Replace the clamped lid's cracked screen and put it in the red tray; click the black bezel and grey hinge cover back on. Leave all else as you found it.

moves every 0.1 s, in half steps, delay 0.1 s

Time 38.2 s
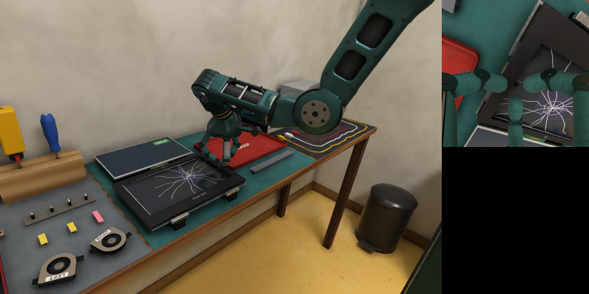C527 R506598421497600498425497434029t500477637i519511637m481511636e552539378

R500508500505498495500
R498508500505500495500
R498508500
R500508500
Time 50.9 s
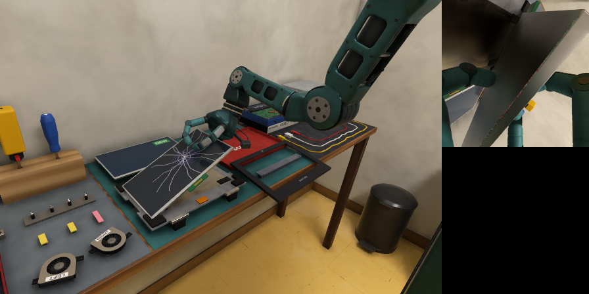C527 R486581406433542439468409472028t500467637i514508637m485508637e561539385

Ri496497500m504497500
Ri496497500m504497500
Ri496497500m504497500
Ri495497500m505497500
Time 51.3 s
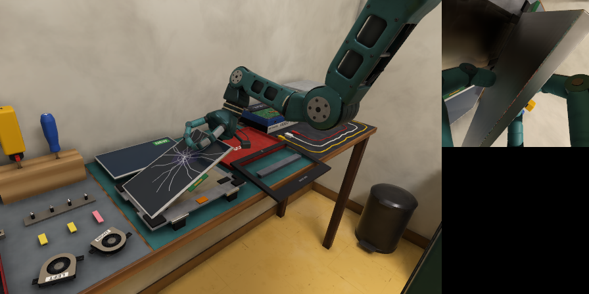C527 R486581406433542439468409472021t500467637i510506637m490506637e561539385

Ri495497500m505497500
Ri499500499m501500499
Rt500507498i493496493m508496493
Rt500516493i483490482m517490482
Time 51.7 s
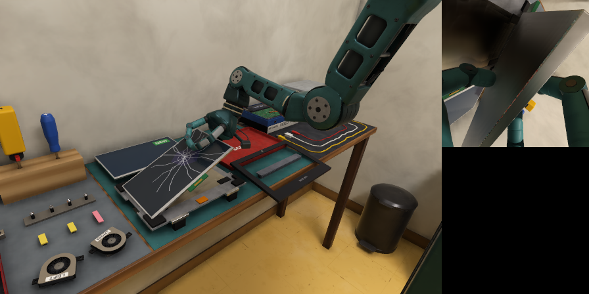C527 R486581406433542439468409472017t500468637i507504637m493504637e561539385

Rt500524486i475486470m525486470
Rt500520487i475485470m525486470
Rt500516490i471483467m529483467
Rt500511495i470483467m530483467
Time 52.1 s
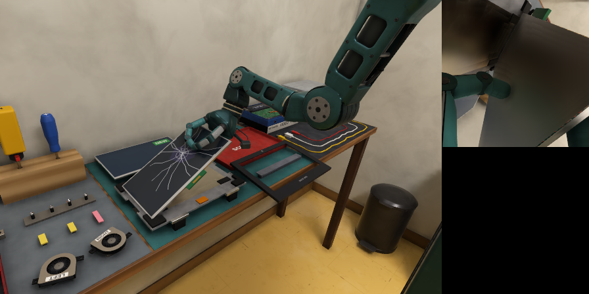C527 R486581406433542439469409472002t500485629i506503635m494503635e561539385

Rt500512494i469482466m530482466
R498490499t500514491i469482463m531482463
R497474497t500515490
R498454499t500516489i469482461m531482461
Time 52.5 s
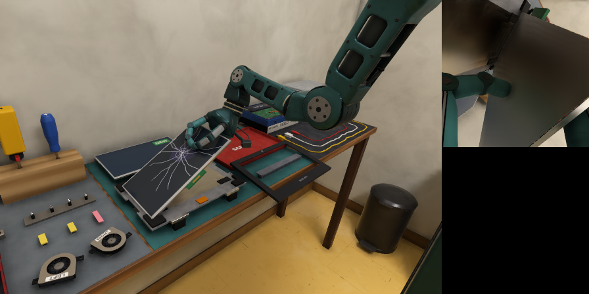C527 R486578406433542439469409472000t500486632i505503638m495503638e561539385

R500438500m531482460
R500440502
R500460500i469482460
R500482500
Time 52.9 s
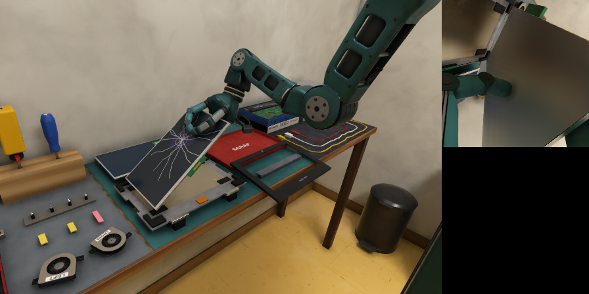C527 R486568406433543440468410472000t500486632i505503639m495503639e560539386

R500494500
hold
hold
hold
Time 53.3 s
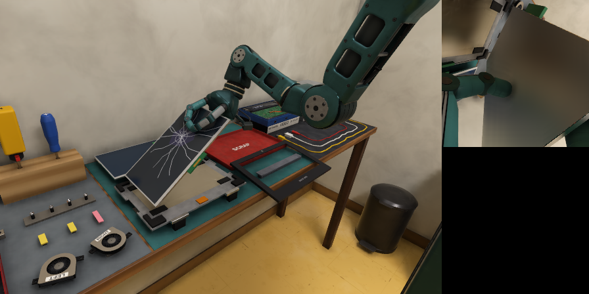C527 R486567406433543440468410472000t500486632i505503639m495503639e560539386

hold
R502498501
hold
R502498501
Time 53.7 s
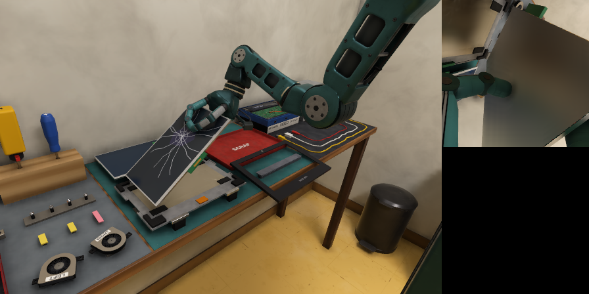C527 R486567407433542440468409472000t500486632i505503639m495503639e560539386

R502500500
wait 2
B504500500
B517500500
B533500500
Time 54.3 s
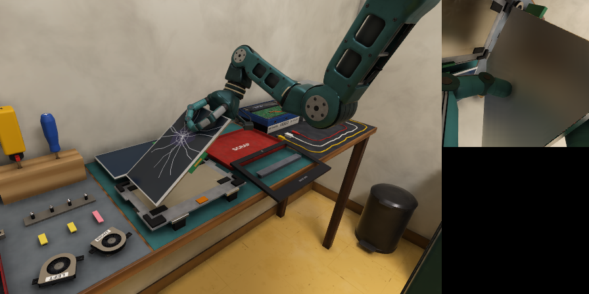C527 R486567407433542440468409472000t500486632i505503639m495503639e558539388

B546500500
B551500500
R494504508498498500500 B548500500
B536500500
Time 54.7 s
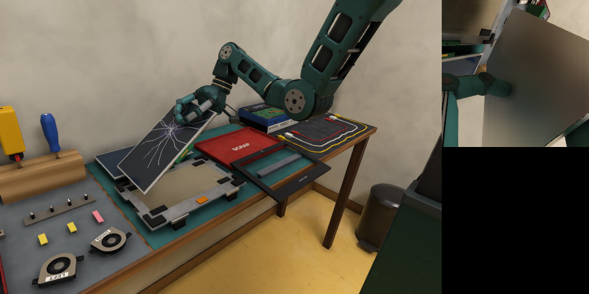C527 R473567421433542439468409472000t500486632i505503639m495503639e545539402

B519500500
hold
hold
hold
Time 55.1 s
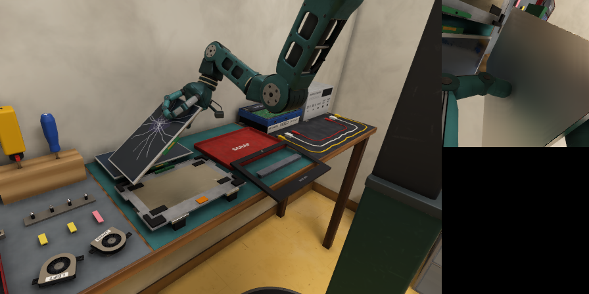C527 R468567426433542439469409472000t500486632i505503639m495503639e542539406

hold
hold
hold
hold
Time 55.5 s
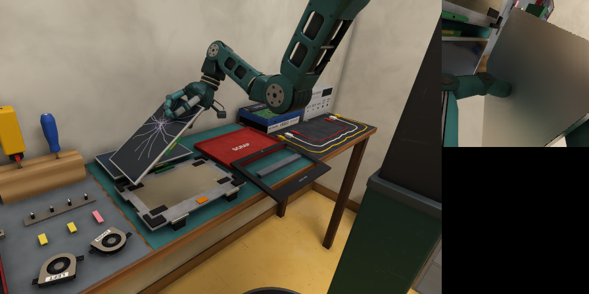C527 R468567426433542439469409472000t500486632i505503639m495503639e542539405

R503496497
hold
hold
R530504530
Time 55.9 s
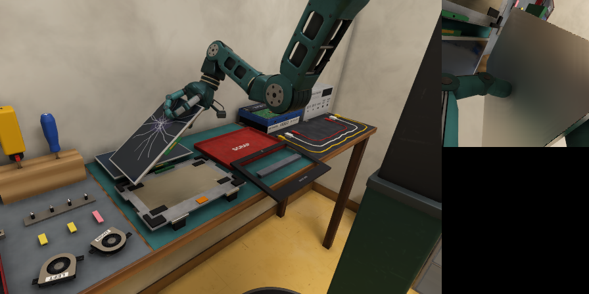C527 R468567426433542439469409472000t500486632i505503639m495503639e542539406

R563506555
R582506569
R584506568
R582506569
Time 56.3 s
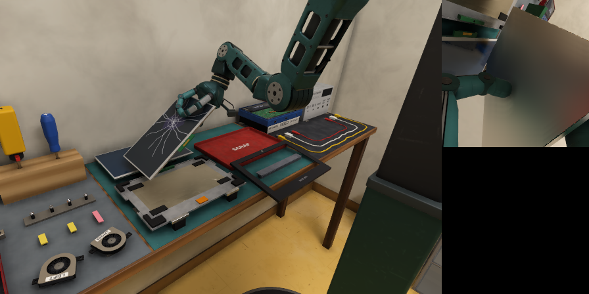C527 R480568436433542439469409472000t500486632i505503639m495503639e546538410

R580508567
R578508568
R578506568
R580506567
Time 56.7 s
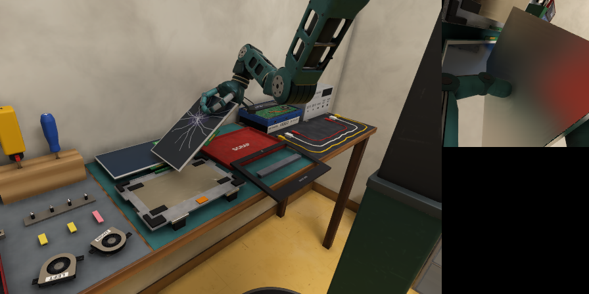C527 R497570451433542439469409472000t500486632i505503639m495503639e549535419

R582508567
R580508567
R578506568
R578506568
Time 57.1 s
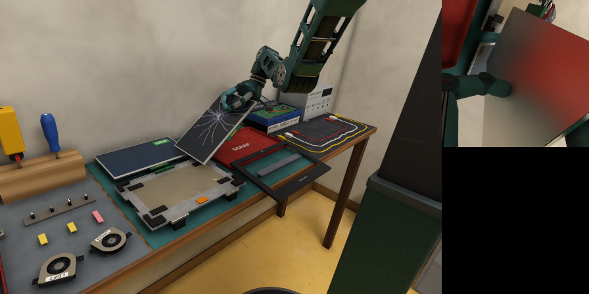C527 R513571465433541439469409472000t500486632i505503639m495503639e554529431

R575506564
R554504545
R528500522
R508500506
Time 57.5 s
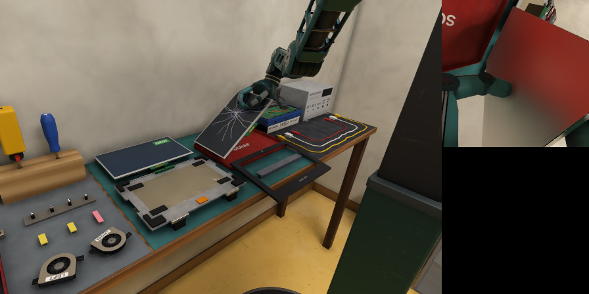C527 R526572476433541439469409472000t500486632i505503639m495503639e559522441

hold
hold
R500500498
R500502498
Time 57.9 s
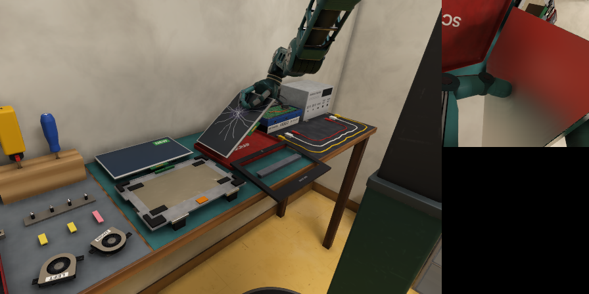C527 R527572476433542439469409472000t500486632i505503639m495503639e559522441

R500518498
R499534496
R499536496
R500524498
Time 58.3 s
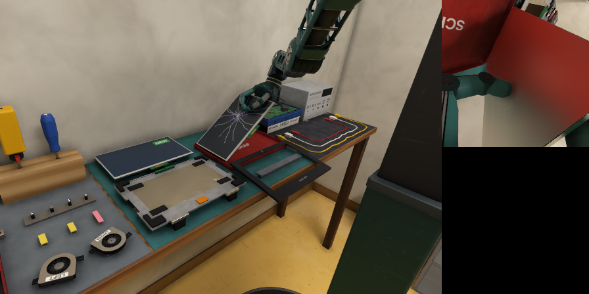C527 R527577476433542439469409472000t500486632i505503639m495503639e559521442

R500512498
hold
hold
hold
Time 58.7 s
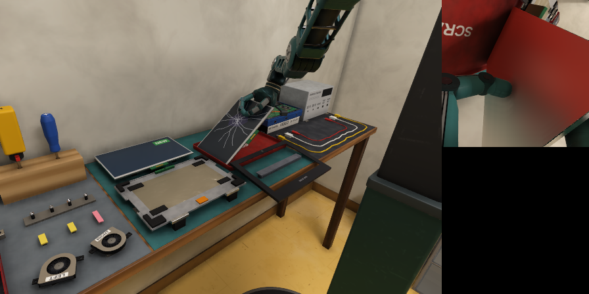C527 R527579475433542439469409472000t500486632i505503639m495503639e559521442

R500500500502500500500t500513492i472484467m528484467
R502500501t500499508i490494494m510494494
R503498503t500480518i522513512m478513512
R505496503502500500500t500468519i535520513m465520513
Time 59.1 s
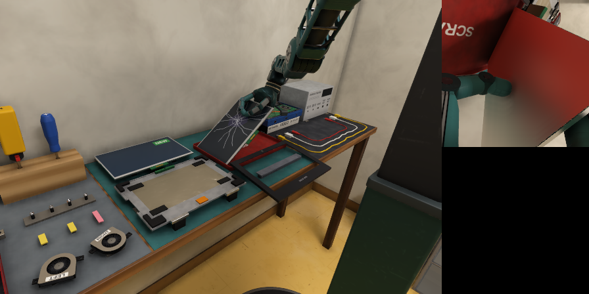C527 R527579476433543439469410471006t500482640i506504641m493504642e559521442

R503496503501500498500t500466513
R505496503501500498500t500475504
R505494505501500498500t500488500
R506494507503500497500t500498498
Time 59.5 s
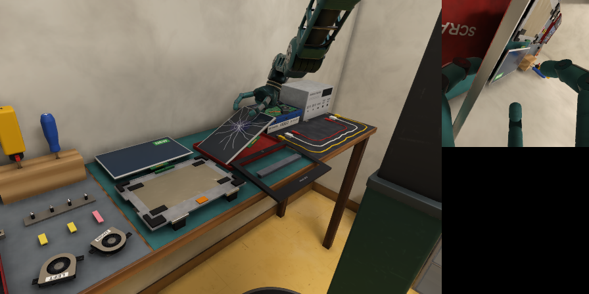C527 R528579477434544440467410470079t500446653i539522652m461522652e560521442

R506494507503500495500t500504497
R508494506503500495500t500508497
R508492508503500495500t500509497
R508492508505500495500t500509499
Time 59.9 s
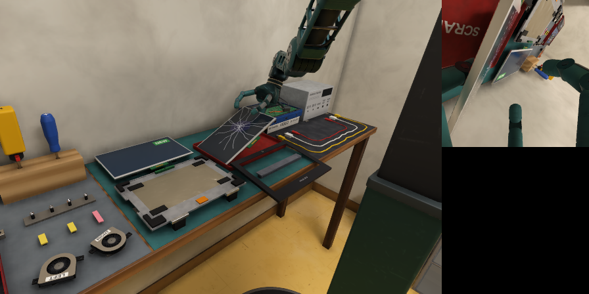C527 R530577478435548441465412468077t500451649i540523652m460523652e560521442

R511492510505500495500t500507500
R513492511505500495500t500505501
R521496520508500492500t500503501
R531502527512500489500t500502501
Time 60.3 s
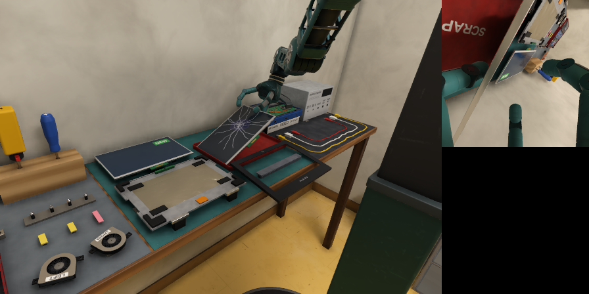C527 R532576481437553443461415464074t500457650i540523652m460523652e560521442

R537506532513500487500t500501501
R537510532513500485500t500501501
R527518526514500482500t500500501
R519526518516500482500t500500501
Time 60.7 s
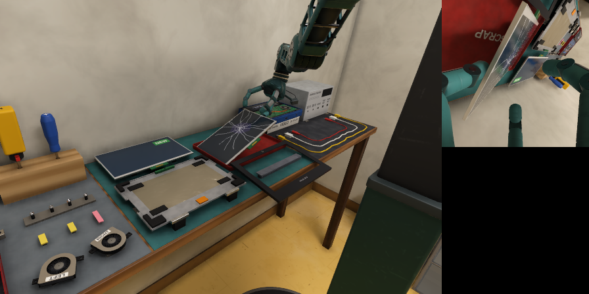C527 R540579488443564449452424457074t500456652i540523652m460523652e561519444

R511544510520500479500t500500501
R505562503523500474500t500500501
R500570500526500471500t500500501
R498568499528500471500
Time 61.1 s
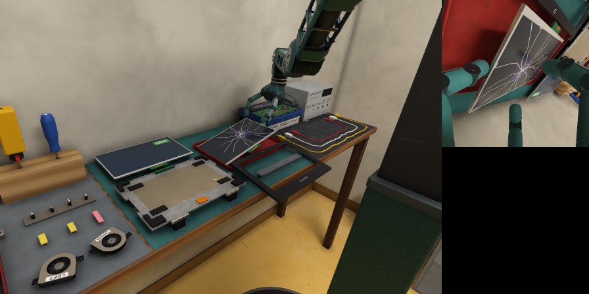C527 R542591489456580460441440446075t500454653i540523652m460523652e558525438

R497564497526500471500
R497556495523500474500t500499499
R498536499515500484500
R500516502
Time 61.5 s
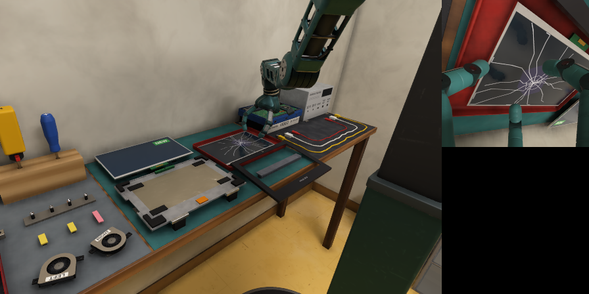C527 R542602489471592473432460438075t500455652i540523652m460523652e554530430

R505504505
R505502505500500500500
Rt500497501
Rt500496501
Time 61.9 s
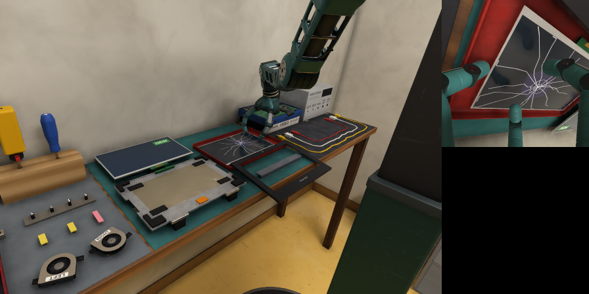C527 R542602490471592474432461438074t500456652i540523652m460523652e554530430

hold
R500502500t500495501
R500498500
R500474500t500495501
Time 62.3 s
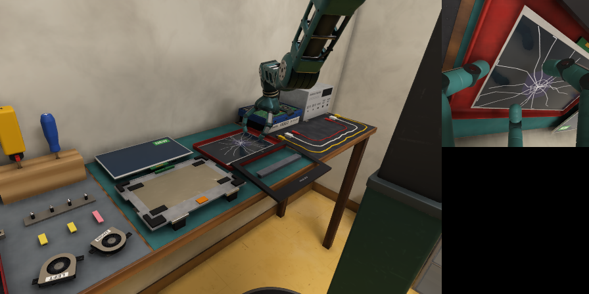C527 R542602490471592474432461438075t500454653i540523652m460523652e554530430

R496450499
R471446491t500500499
R441460475t500502499
R415478463499500502500
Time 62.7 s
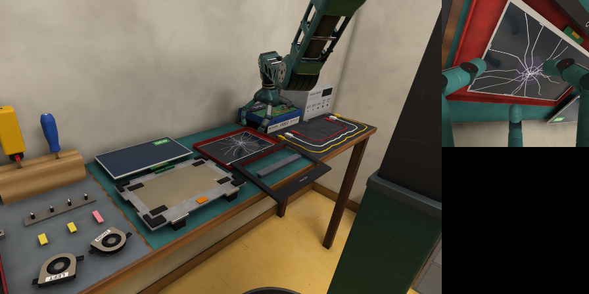C527 R539594489471592474432461438077t500452653i540523652m460523652e553531428

R402492460497500503500
R396500459497500503500t500501500
R394502460497500503500
R396500459
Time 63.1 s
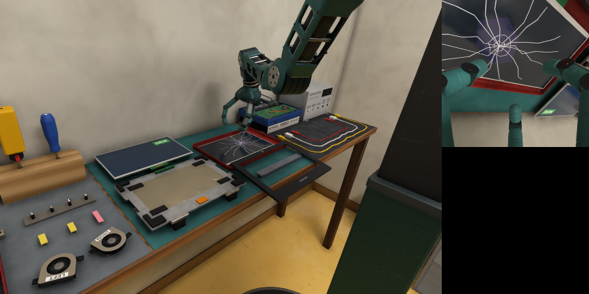C527 R516592480470591472432459439076t500453652i540523652m460523652e544533423

R397500459497500503500
R395500458
R395500458499500504500
R396500459499500504500
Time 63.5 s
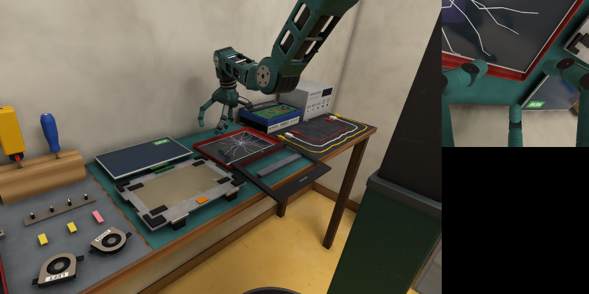C527 R495592471469591471433457439076t500453652i540523652m460523652e536532421

R397500459497500503500
R397500459497502503500
R402502462
R434508473499500502500
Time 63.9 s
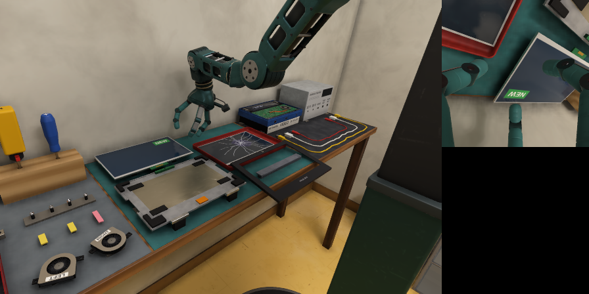C527 R474592462467589470433455440076t500453652i540523652m460523652e526528421

R468512487
R493512498
hold
hold
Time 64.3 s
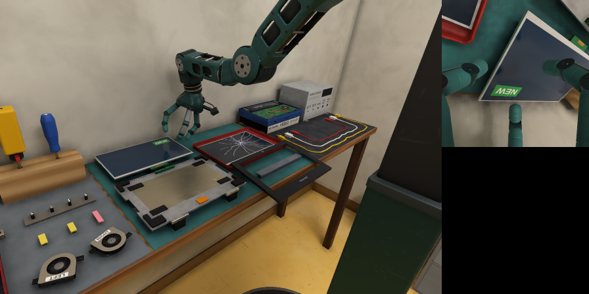C527 R469594461466589469434455440076t500453652i540523652m460523652e523526421

hold
R487520491t500503500i498499499m502499498
R477538483t500504499i495497499m506497499
R477542483t500519496i478487494m523487494
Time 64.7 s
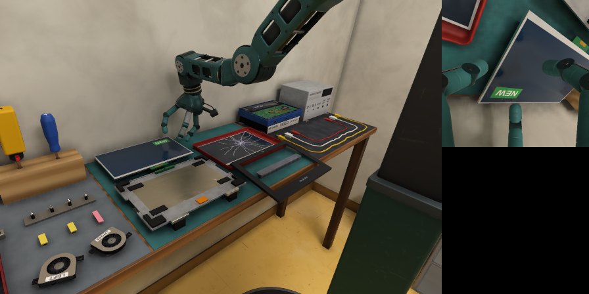C527 R467598459466589469434455440072t500456652i538522651m462522651e521525421

R485534489t500503499i498499500m502499500
R489522490t500511497i487493495m512493495
R489510488t500491500i510506501m489506501
R489502490500500502500t500493500
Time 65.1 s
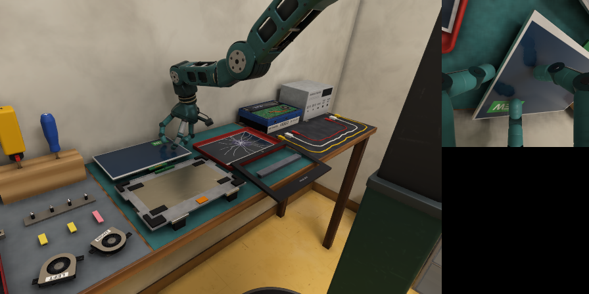C527 R465603457466589469434455440048t500465650i527515648m473515648e519524421

R492496494497500505500t500491501
R500486498489500513500t500497500
R503476503480500521500
R505474505476500527500t500501500
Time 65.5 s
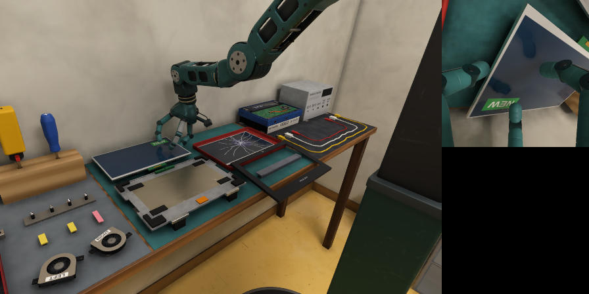C527 R464600456459584463438445444069t500456650i536521650m464521650e521525422

R505474505476500527500
R505476503476500527500t500502500
R500478500477500526500
R492484494477500526500
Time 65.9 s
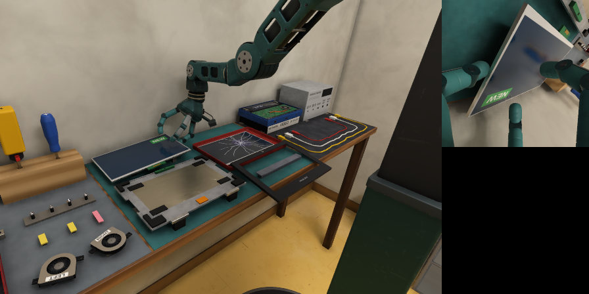C527 R464595456445567450450426455069t500457650i536521650m464521650e526524427

R485490487477500526500t500502499
R473494476477500526500
R466496469481500523500
R471496474487500515500t500501500
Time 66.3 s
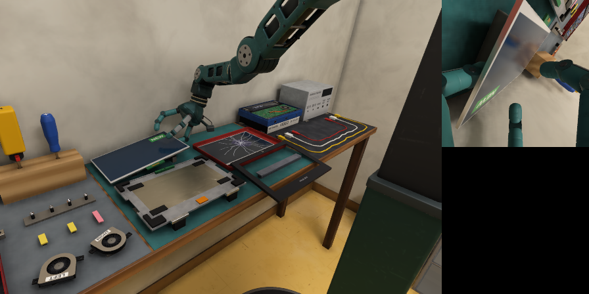C527 R459593451435548441465412468068t500458650i536521650m463521650e525521431

R482498484494500508500
hold
R500500498498500500500
hold
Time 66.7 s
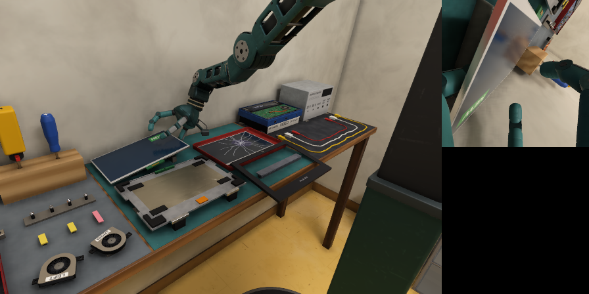C527 R456593449433544440468410471068t500458650i536521650m463521650e523519432

hold
R498498499i498499496m502499496
R497496497t500500501i493496489m507496489
R495494495t500501500i494496493m506496493
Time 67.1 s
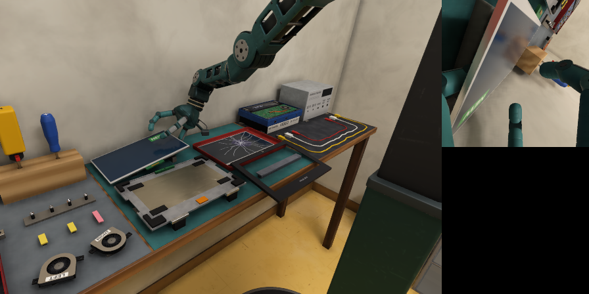C527 R456592449433544440468410471064t500457650i533519646m466519646e524519432

R494492493t500511497i490494500m510494500
R492488492t500525491i479488497m521488497
R490486492t500536483i466480485m534480485
R489486490t500530484i468481479m532481479
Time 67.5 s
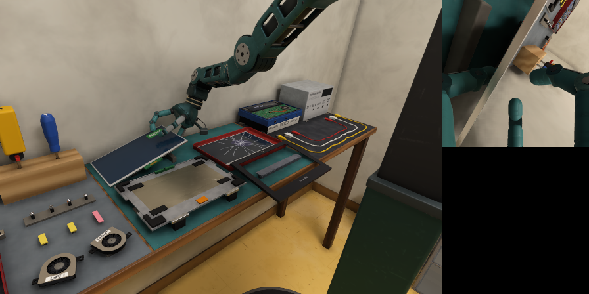C527 R455591448433544440468410471032t500473646i519511643m481511643e524521430

R489486490499500502500t500483505i514508501m486508501
R491486490t500479500i521512500m479512500
R490486492t500476496
R492488492t500487492
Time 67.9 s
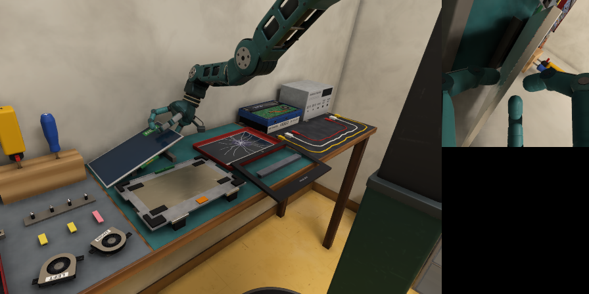C527 R453587446433543439469410471043t500465641i523513637m477513637e524523428

R492490494t500493495
R495492495t500498498
R495492497t500502500
R497494497t500505500
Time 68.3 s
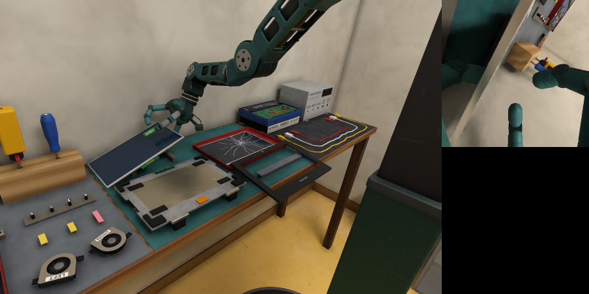C527 R451586445433543439469410471053t500458637i527515636m473515636e524524426

Rt500507500
Rt500508500
R500498500t500507500
Rt500506501
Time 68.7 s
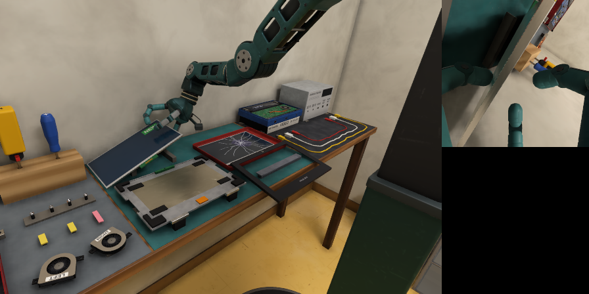C527 R451585444433543439469410471048t500465637i527515636m473515636e524524426

Rt500505501
R500500500t500504500
Rt500503500
Rt500499500i496498500m504497500
Rt500498499
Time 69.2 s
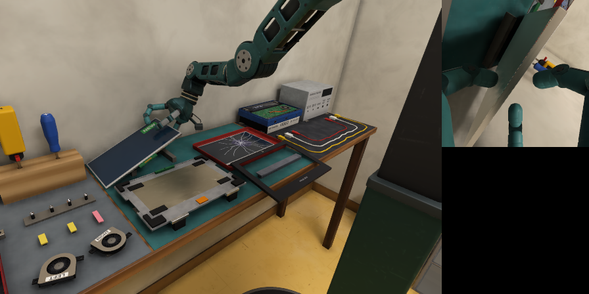C527 R451585444433543439469409471045t500469638i527515636m473515636e524524426

Rt500498499i496498500
Ri496498500m504497500
Ri496498500m504497500
Ri496498500m504497500
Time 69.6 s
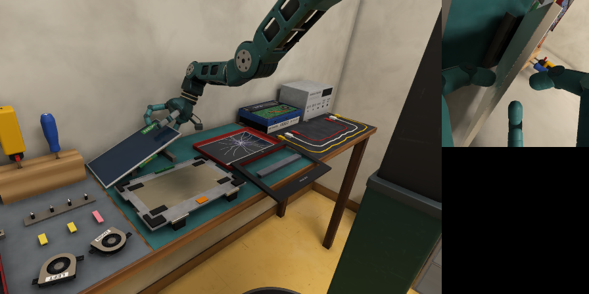C527 R451585444433543439469409471040t500466638i522513636m478513637e524524426

Ri496498500m504497500
Ri496498500m504497500
Ri496498500m504497500
Ri496498500m504497500
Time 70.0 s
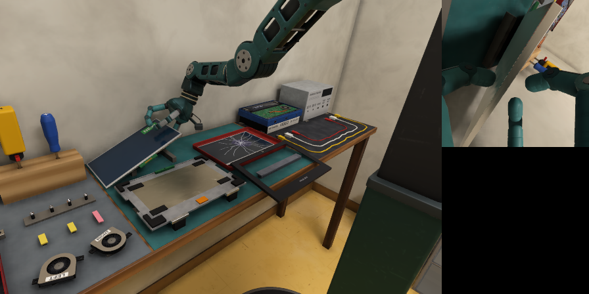C527 R451585444433543439469409471033t500466638i518510636m483510637e524524426

Ri496498500m504497500
Ri496498500m504497500
Ri496498500m505497500
Ri496498500m505497500
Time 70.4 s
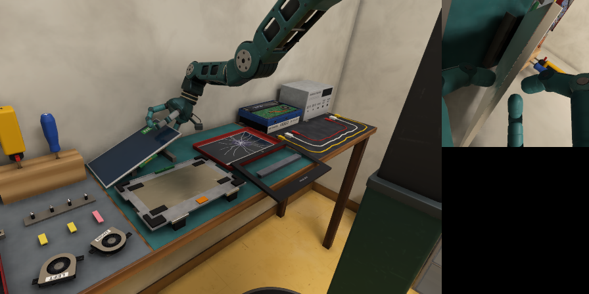C527 R451585444433543439469409471026t500466638i513508636m488507637e524524426

Ri496498500m505497500
Ri496498500m505497500
Ri496497500m505497500
Ri496497500
